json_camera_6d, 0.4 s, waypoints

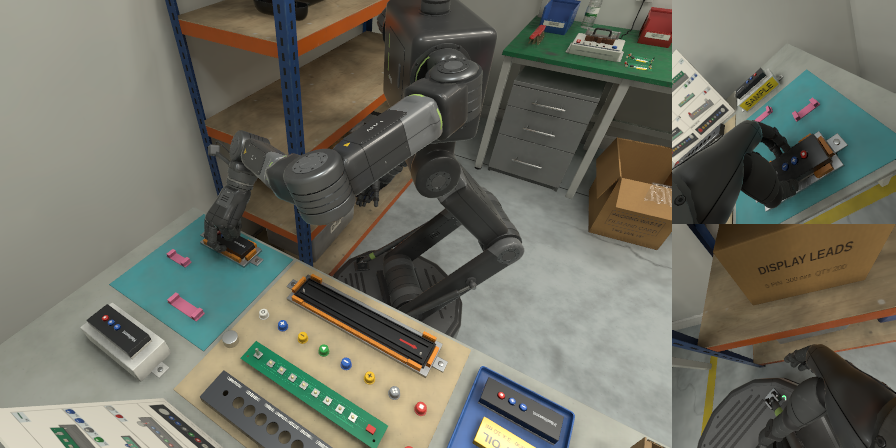R 121 -80 1548, -28 96 -6, -50 -10 86, 96, tips 15 -12 123, 21 106 124, 4 106 125, -13 107 122, -28 104 102. L -256 34 946, 1 73 68, 55 -57 61, 37, tips 14 -19 124, 24 -71 125, 6 -72 124, -10 -43 56, -22 -41 51. Base. Camera 1502, -1 -73 -68
{"right": {"position": [0.121, -0.080, 1.548], "rotation": [-0.820, -0.268, -0.505, -0.499, -0.095, 0.861], "gripper": 0.096, "thumb": [0.015, -0.012, 0.123], "index": [0.021, 0.106, 0.124], "middle": [0.004, 0.106, 0.125], "ring": [-0.013, 0.107, 0.122], "little": [-0.028, 0.104, 0.102]}, "left": {"position": [-0.256, 0.034, 0.946], "rotation": [-0.834, -0.371, 0.409, 0.552, -0.569, 0.610], "gripper": 0.037, "thumb": [0.014, -0.019, 0.124], "index": [0.024, -0.071, 0.125], "middle": [0.006, -0.072, 0.124], "ring": [-0.010, -0.043, 0.056], "little": [-0.022, -0.041, 0.051]}, "base": [0.000, 0.000, 0.000]}

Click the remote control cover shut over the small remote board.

{"right": {"position": [0.122, -0.080, 1.547], "rotation": [-0.820, -0.269, -0.505, -0.499, -0.095, 0.861], "gripper": 0.096, "thumb": [0.015, -0.012, 0.123], "index": [0.021, 0.106, 0.124], "middle": [0.004, 0.106, 0.125], "ring": [-0.013, 0.107, 0.122], "little": [-0.028, 0.104, 0.102]}, "left": {"position": [-0.255, 0.029, 0.941], "rotation": [-0.832, -0.373, 0.411, 0.555, -0.567, 0.609], "gripper": 0.022, "thumb": [0.020, -0.068, 0.103], "index": [0.021, -0.046, 0.116], "middle": [0.005, -0.047, 0.114], "ring": [-0.010, -0.043, 0.056], "little": [-0.021, -0.041, 0.052]}, "base": [0.000, 0.000, 0.000]}
